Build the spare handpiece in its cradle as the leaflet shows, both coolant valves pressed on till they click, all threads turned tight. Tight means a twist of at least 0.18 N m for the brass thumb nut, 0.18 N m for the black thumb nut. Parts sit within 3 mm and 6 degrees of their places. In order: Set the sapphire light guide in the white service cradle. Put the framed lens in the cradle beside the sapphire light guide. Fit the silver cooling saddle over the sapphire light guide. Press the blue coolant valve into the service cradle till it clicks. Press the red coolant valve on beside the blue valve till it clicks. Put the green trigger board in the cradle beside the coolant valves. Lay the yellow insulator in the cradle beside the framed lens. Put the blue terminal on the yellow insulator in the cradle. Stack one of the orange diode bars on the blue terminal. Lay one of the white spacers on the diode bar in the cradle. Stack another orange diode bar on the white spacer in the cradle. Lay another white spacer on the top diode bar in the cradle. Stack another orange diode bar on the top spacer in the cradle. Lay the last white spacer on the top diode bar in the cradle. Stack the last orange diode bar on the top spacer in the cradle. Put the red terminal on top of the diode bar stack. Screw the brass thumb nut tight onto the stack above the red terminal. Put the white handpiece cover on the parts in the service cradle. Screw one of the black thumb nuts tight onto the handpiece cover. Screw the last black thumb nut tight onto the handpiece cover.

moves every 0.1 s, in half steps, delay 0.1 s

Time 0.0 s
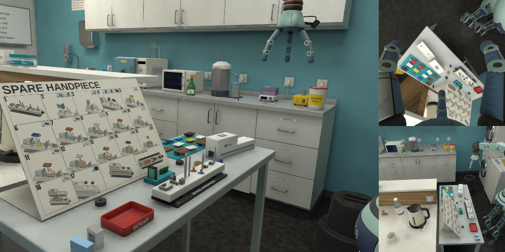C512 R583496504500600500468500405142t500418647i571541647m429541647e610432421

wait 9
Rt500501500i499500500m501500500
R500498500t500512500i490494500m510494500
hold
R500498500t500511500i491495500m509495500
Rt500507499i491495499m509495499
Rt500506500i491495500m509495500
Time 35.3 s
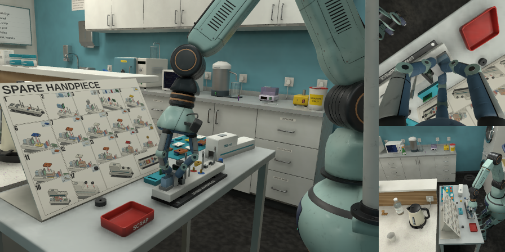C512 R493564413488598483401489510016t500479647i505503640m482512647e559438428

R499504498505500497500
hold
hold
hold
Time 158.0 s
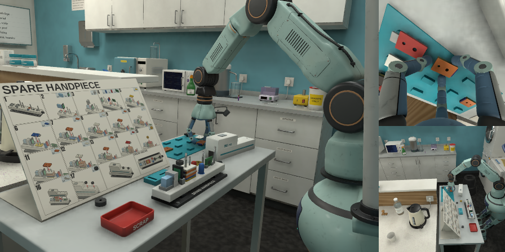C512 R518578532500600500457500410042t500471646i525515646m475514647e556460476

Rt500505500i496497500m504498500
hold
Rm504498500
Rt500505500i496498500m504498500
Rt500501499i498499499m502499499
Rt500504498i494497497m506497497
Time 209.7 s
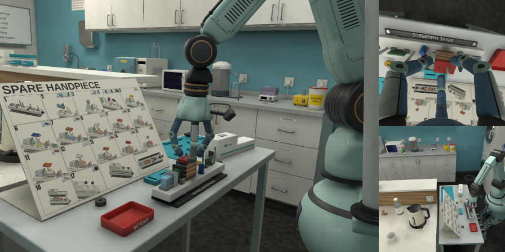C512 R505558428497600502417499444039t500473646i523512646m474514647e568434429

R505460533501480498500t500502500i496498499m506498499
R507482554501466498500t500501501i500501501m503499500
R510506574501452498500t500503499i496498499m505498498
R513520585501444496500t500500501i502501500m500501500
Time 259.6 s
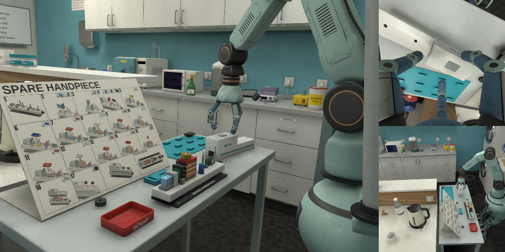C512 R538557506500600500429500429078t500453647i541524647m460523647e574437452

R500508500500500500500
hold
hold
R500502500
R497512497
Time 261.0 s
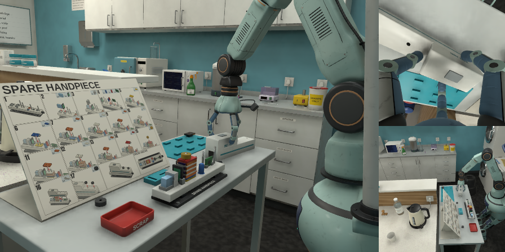C512 R537566506500600500430500428076t500454647i540523647m460523647e570440456

Rt500512500i490494500m511494500
Rt500501500i499499500m501499500
Rt500508497i488493496m512493496
Rt500516494i478487491m522487491
Rt500522491i471484487m529484486
Rt500521492i472485488m528485487
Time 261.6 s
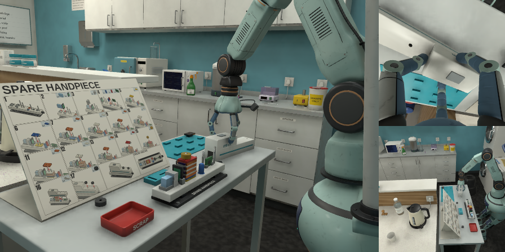C512 R537566506500600500430500428057t500464646i533518646m468518647e570440456

Rm527486488
Rt500520493
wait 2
R500486500
R500470500
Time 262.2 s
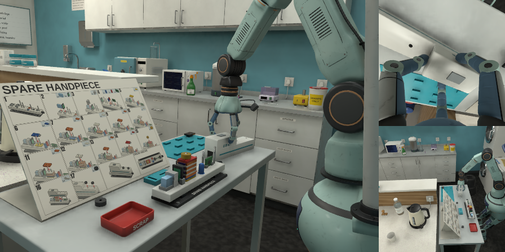C512 R537566506500600500430500428056t500466646i533518646m469518646e570440456

R500446500
R499430498
R495430488501498498500
R489444474i472486488m527486488
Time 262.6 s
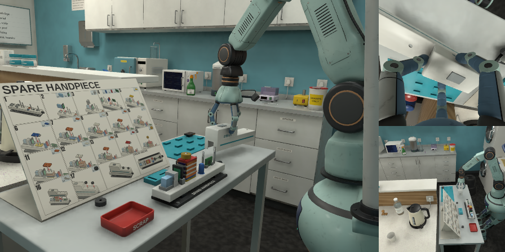C512 R537555506500600500430500428056t500466646i533518646m469518646e574437451

R477460450500498500500
R468474424500496500500
R462478408498494499500
R457478404498494501500
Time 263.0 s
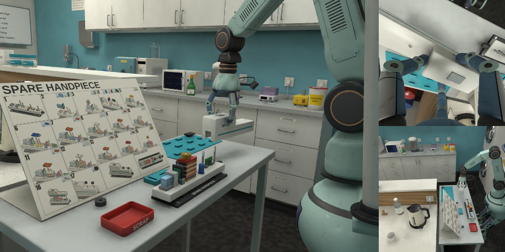C512 R533546495501600501432501427056t500466646i533518646m469518646e578433442

R457478404499494502500
R458478402500494500500
R458478400498494499500i471487488m528486488
R456478400498494501500
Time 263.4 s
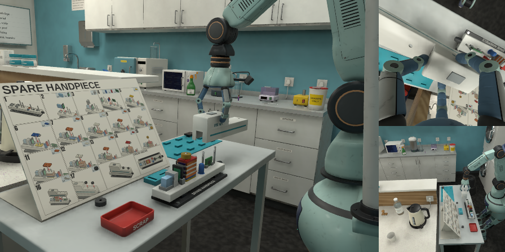C512 R524541475501600501435501424056t500466646i533518646m469518646e583430433

R456478402498494501500
R458478402498494501500
R456478400498494501500
R456478402498494501500
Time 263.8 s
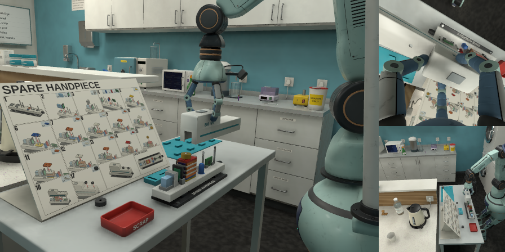C512 R514537453501600501439501421056t500466646i532519646m469518646e585429430

R460480409498494499500
R465486421498494499500
R475506443
R485530466498498501500
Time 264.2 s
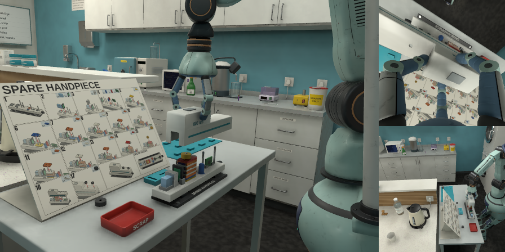C512 R506533434501600501442501418056t500466646i532519646m469518646e582430429

R492554485
R497566497t500519494m529487488
R500556500
R500536500
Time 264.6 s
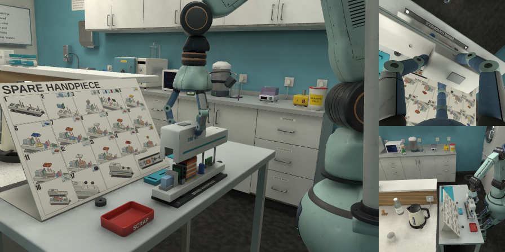C512 R504543429500600500443500418056t500466646i532519646m469518646e575432429

R500516500
R500504500
hold
hold
R500502500
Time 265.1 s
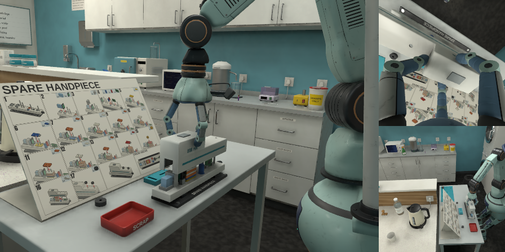C512 R504548429500600500443500418056t500466646i532519646m469518646e573432429

R500506500
R500508500
R500508500
R500510500
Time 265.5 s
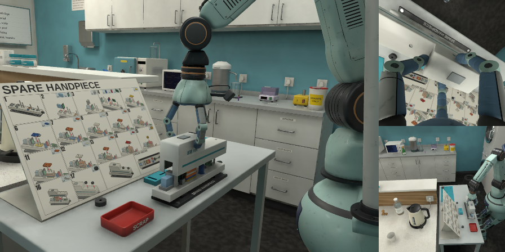C512 R504549429500600500443500418056t500466646i532519646m469518646e572433429

R500510500i470488488m529488488
R500510500
R500510500
R500512500
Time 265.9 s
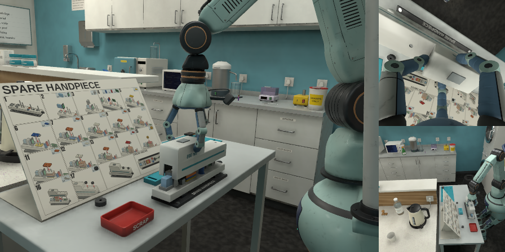C512 R504551429500600500443500418056t500466646i532519646m469519646e571433429

R500510500
R500508500
R502506501
R502506501
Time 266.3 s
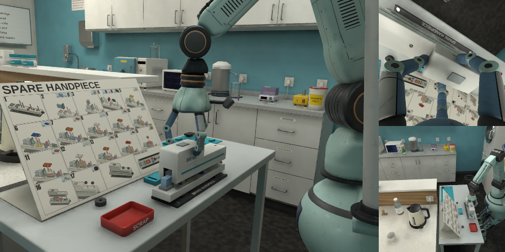C512 R504554429500600500443500418056t500466646i532519646m469519646e569434429

R500506500
R500508500500498500500
R500508500
R500506500
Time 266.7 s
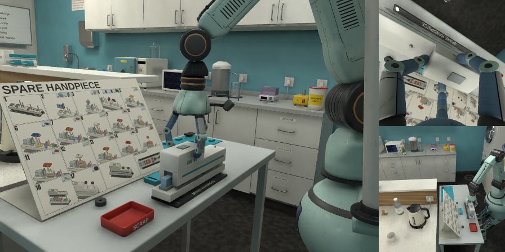C512 R504555429500600500444500417056t500467646i532519646m469519646e568434429

R500506500
R500508500
R500508500
R500506500
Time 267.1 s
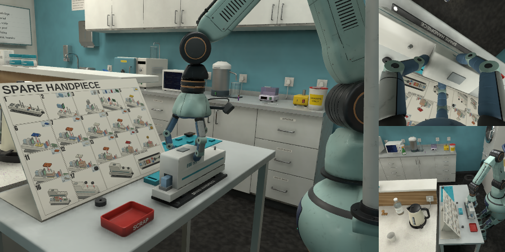C512 R504557429500600500444500417056t500467646i532519646m469519646e567434429

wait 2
R500502500t500513496i477490492m523490492
Rt500504499i492497498m508497498
Rt500499500i501500500m499500500
Rt500497500i502501500m498501500
Rt500495500i504502500m496502500
Rt500490500i507504500m493504500
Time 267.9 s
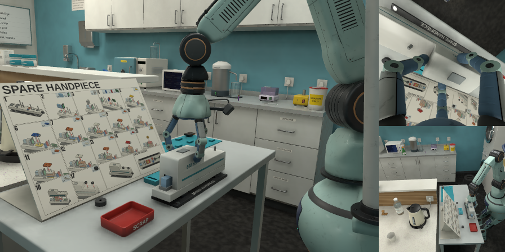C512 R504557429500600500444500417060t500465646i534520646m467520646e566435429

Rm493504500
Ri502501500m496502500
Rm499500500
hold
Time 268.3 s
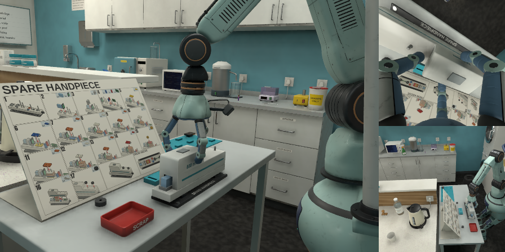C512 R504558429500600500444500417075t500455646i540523646m460523646e566435429

hold
R500488500
R500472500
R499450502500502500500
R500436508500504500500t500505500i495497500m505497500
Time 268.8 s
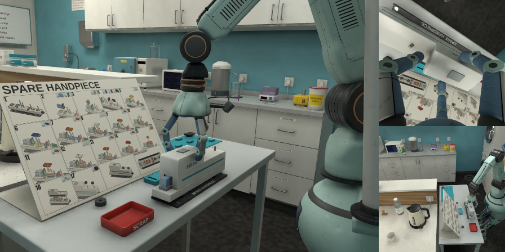C512 R504555429500600500444500417075t500455646i539523646m460523646e568434429

R497446524500510500500t500511500i490494500m510494500
R493472546501520498500t500511500i490494500m510494500
R490500570501530498500t500511500i490494500m510494500
R487522588500538500500t500507501m507496500
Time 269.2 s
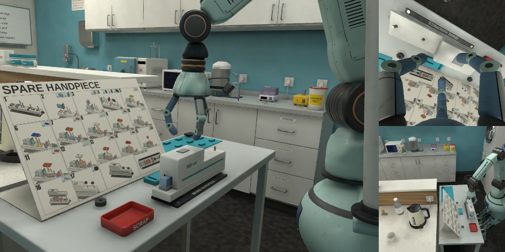C512 R504545433500600500439500421062t500462646i533520646m466520647e574432430

R486532598500542500500t500505499i493496498m507496498
R485534600502542501500t500503500i497498500m503498500
R485536600502542501500t500504499i495497499m506497499
R486538598502542501500t500512497i486492495m514492495
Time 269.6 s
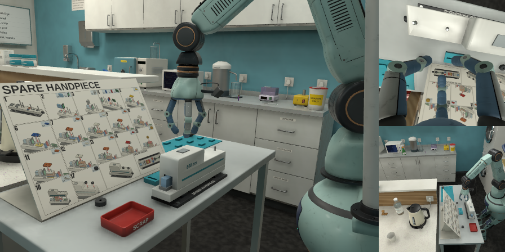C512 R500550455501600499417500445041t500471646i524514645m476514646e567435436

R487546586502536501500t500502500i497498500m503498500
R490560570502530499500t500509497i489493495m511494495
R494572542502518501500t500495502i507504503m493504503
R499576518502508501500t500496502
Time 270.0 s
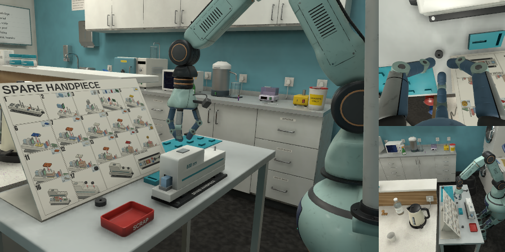C512 R498559472501600499406500467025t500478645i517510644m483510644e557442445

R501558504
R500536500
R501516498
hold
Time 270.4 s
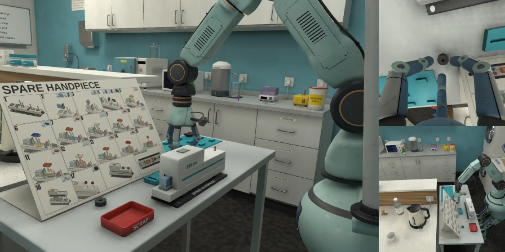C512 R498573476501600500404501473036t500474646i522513646m478513646e550447449

hold
hold
R498510499498500499500
R498520499
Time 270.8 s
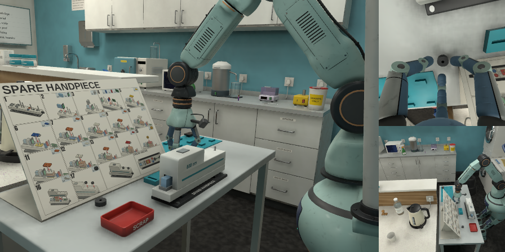C512 R498574476501600500404501473036t500474647i523513646m477513646e550447449

R498524499
R498522499
R501514498
hold
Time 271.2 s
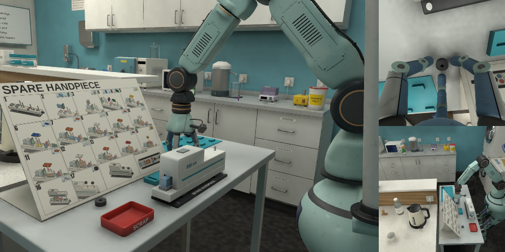C512 R497578476501600499404501473036t500474647i523513646m477513646e547450450

R500500500
Rt500506500i496498500m504497500
Rt500502500i499500500m501499500
Rt500505498i495497498m506497498
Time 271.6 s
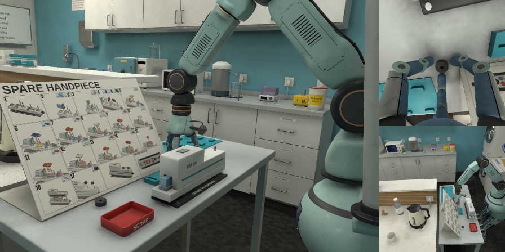C512 R497579476501600499404501473033t500476647i522512646m478512646e547450450

Rt500505500i497498500m504498500
Rt500504501
Rt500503501m502499501
Rt500503500i497498501m503498501
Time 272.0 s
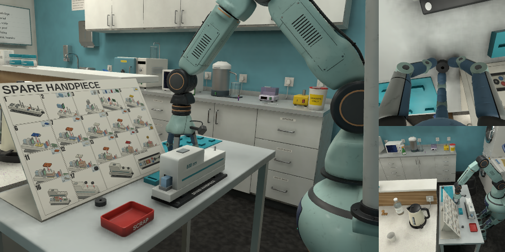C512 R497579476501600499404501473024t500481647i518511646m483510646e547450450

Rm504498500
Rt500501500i496498500m501499500
Rt500503499i497498498m504498498
Rt500507497i492496496m508495496
Rt500511495i488493493m513493493
hold
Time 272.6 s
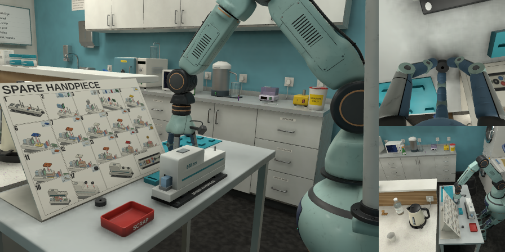C512 R497579476501600499404501473021t500482647i517510647m484509647e547450450

hold
R500488500
R501472498500502500500
R506448487500512500500
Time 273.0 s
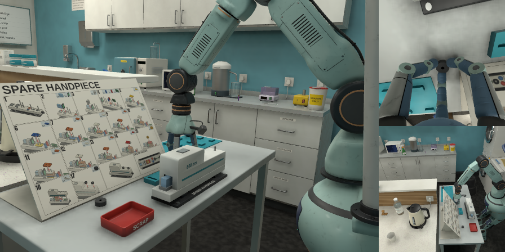C512 R497578476501600499404501473020t500483646i516509646m484509646e547450450

R513432477500524500500
R523430459500542500500
R529440442500558500500
R532454434502564499500
